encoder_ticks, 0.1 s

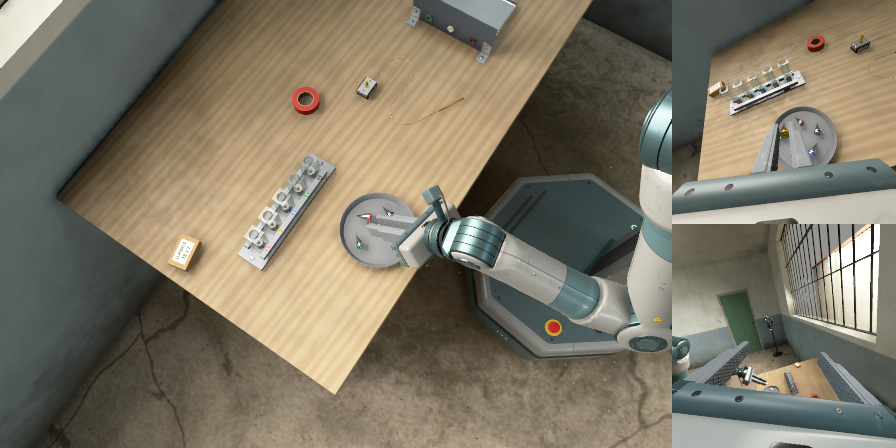R joints 49 30 -14 103 -67 74 -14, 600 -96 1379, 3 100 -7, 94 -5 -35, 128. L joints -26 5 35 137 -152 73 -26, 373 460 910, 67 14 -73, -2 -98 -20, 17. Torso joints 858. Camera 159 733 2035, 24 -19 -95, -74 -67 -5
2611,2385,1891,3219,1290,2891,1887,128,1752,2110,2447,3603,315,2881,1751,17,858

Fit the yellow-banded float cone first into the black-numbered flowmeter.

2611,2385,1891,3219,1290,2891,1887,128,1789,2206,2399,3608,313,2983,1727,0,858
